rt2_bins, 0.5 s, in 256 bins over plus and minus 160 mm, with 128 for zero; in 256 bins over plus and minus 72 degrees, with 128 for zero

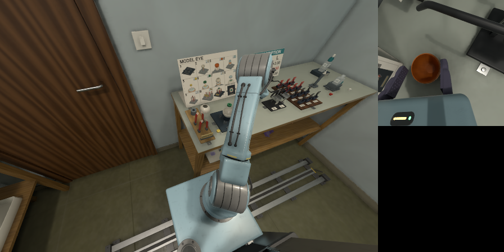R 519 -517 52, 49 -59 -64, -77 -63 0, 72. Base. Camera 12 158 601, 59 -22 -78, -35 -94 0

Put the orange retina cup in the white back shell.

0 131 129 123 128 128 128 1 128 128 128
